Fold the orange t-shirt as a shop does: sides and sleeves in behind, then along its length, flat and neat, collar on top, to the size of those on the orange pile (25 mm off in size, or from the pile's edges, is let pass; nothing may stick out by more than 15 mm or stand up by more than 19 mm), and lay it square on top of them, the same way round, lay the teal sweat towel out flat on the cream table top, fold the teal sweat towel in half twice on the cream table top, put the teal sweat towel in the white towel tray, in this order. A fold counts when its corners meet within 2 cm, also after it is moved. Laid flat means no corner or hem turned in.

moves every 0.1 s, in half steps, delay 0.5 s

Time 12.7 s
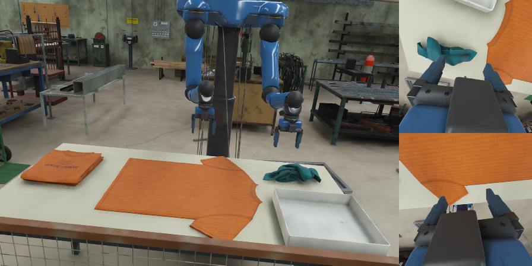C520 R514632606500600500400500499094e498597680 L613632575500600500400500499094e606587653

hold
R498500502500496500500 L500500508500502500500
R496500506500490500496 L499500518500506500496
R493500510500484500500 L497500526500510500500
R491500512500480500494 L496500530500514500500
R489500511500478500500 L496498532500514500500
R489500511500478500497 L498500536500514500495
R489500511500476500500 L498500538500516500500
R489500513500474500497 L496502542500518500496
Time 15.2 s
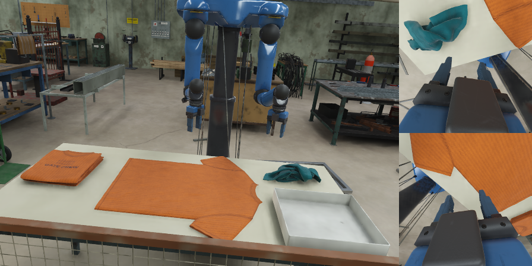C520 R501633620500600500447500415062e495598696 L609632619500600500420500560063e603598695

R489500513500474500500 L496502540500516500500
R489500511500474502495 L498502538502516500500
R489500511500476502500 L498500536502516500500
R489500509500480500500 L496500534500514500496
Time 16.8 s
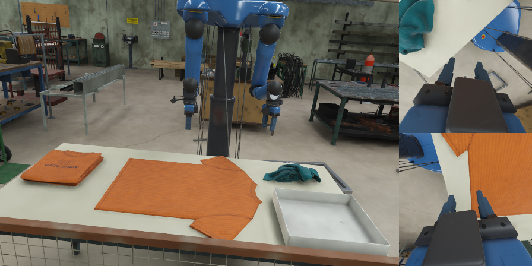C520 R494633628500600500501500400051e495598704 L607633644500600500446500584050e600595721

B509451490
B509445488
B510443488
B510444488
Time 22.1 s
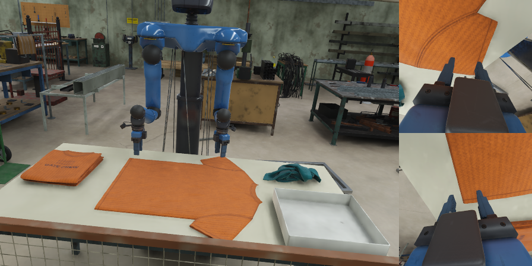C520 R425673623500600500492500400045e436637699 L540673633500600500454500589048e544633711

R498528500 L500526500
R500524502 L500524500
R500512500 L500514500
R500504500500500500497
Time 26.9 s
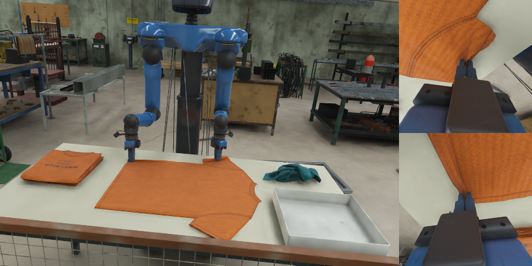C520 R419683617500600500493500400006e436637695 L538681633500600498455502589006e545632713

R500488492496500500500 L499470476490508498500
R500488492 L499468474490510498500
R500488490 L497470470490512498500
R500490486498500500500 L497472468490514498500
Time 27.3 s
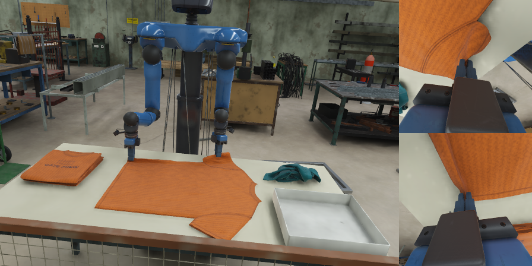C520 R419680616500600498493498400006e435637693 L538673630499600490459509591006e545632713

R498490484 L497472464490514498500
R498490484498500500500 L499472460490514498495
R500490484 L499474458492516496500
R500490484498500500500 L497476456492518496500
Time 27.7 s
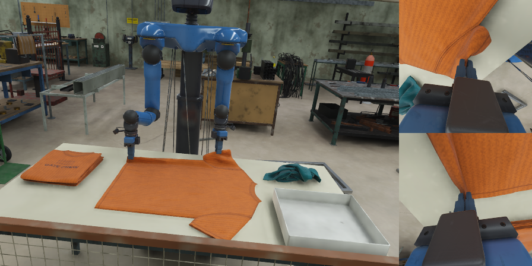C520 R419677614500600496493496400006e435637692 L537666624499598483465516592006e545633709

R499490482 L497480452492518496500
R497492482498500500500 L496482448494518494500
R497494480 L496484446496520494500
R497494478 L496486446496522494500
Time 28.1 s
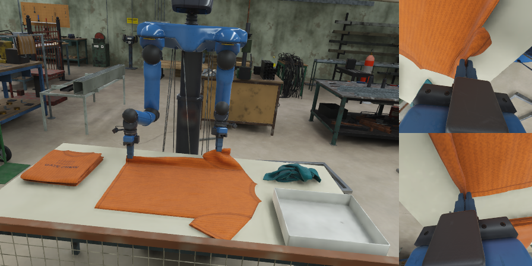C520 R419675611500600495493495400006e434637689 L537660616498597476476523594006e544635702

R499494478 L496490446496522494500
R499496480 L496494448496520494500
L497496468498512496500
L500498490
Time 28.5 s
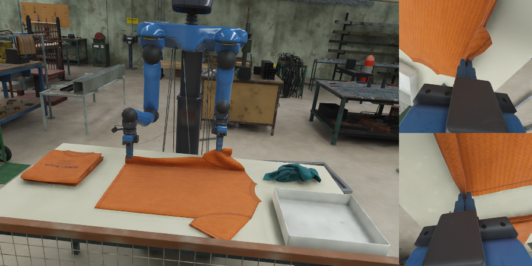C520 R418673607500600494493494400006e434637685 L536655605498596471491529595004e543637691

hold
R500498500
hold
hold
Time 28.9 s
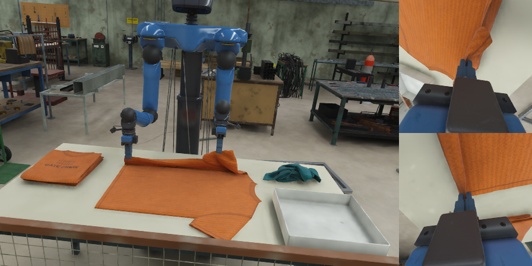C520 R418672602500600494493494400006e433637681 L535654593497595469506531595004e542637681

hold
hold
hold
hold
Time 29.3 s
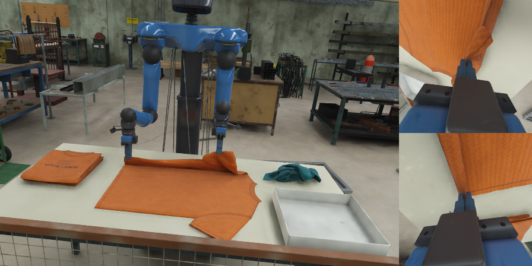C520 R418672602500600493493493400006e433637681 L535654593498595469507531595004e542637681

hold
hold
R498500492 L497500476500510496500
R497500482 L497500452500518494500
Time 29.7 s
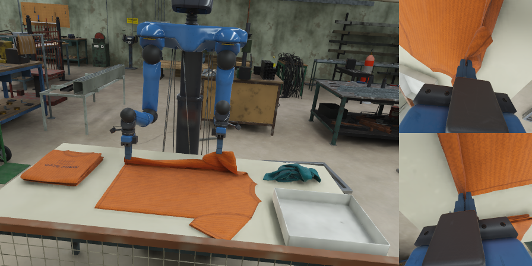C520 R418672602500600493493493400006e433636681 L535654593498595469507531595004e542637681

R497500478 L496502442502522494500
R499502478 L496506444504522494500
R499502478 L496510446504520492500
R499502480 L496512450504520494500
R498504484502500500500 L497514454506518494500
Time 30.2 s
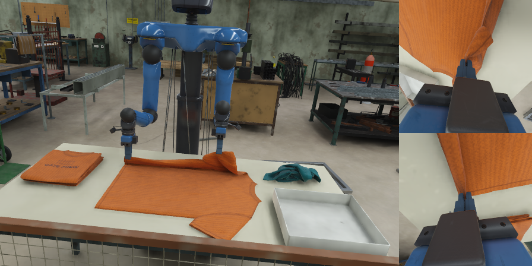C520 R418672601500600493493493400006e432636679 L535654590498595469512531594004e542637676

R498504484 L499516456506518494500
R500506484 L497520456506518496500
R500508484502500500500 L497522458508516496500
R500506486 L499524464508514496500
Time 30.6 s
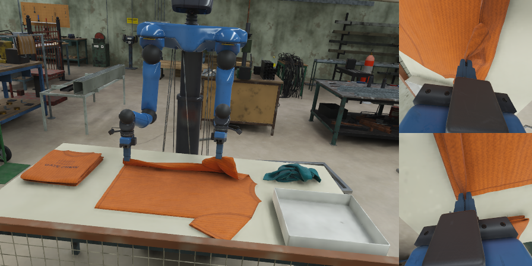C520 R418673596500600494493494400006e432636675 L534656577498596473529527592004e541635663

R500508488502500500500 L499526468508512496500
R500508488 L497526470510512498500
R498508490502500500500 L497526472510512498500
R498510492 L499526476508510498500
